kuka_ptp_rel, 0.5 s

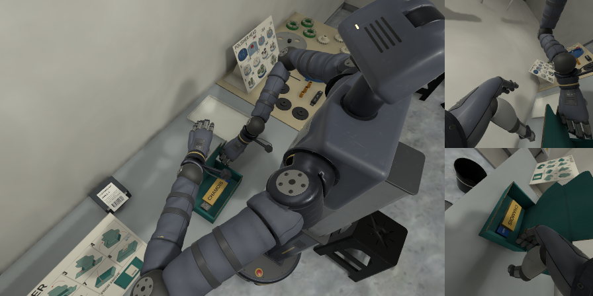R joints 60 32 -116 115 19 -46 30, 331 -37 122, 17 -18 -97, 21 97 -14, 52, tips 15 13 124, 21 80 125, 4 80 126, -12 81 122, -28 82 109. L joints 64 68 -96 130 33 -2 30, 395 72 351, 23 -52 -82, -34 75 -57, 96, tips 15 12 123, 21 -106 124, 4 -107 125, -13 -106 121, -28 -104 103. Torso joints 911. Base. Camera 125 469 1077, 24 -47 -85, -83 -55 6

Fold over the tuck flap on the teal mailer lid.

R: PTP_REL {A1 3.93, A2 -3.80, A3 -5.32, A4 -8.16, A5 8.78, A6 9.84, A7 -10.76}
R: GRIP(52.2)
L: PTP_REL {A1 -2.73, A2 -9.32, A3 4.27, A4 -6.33, A5 -0.36, A6 -3.58, A7 0.91}
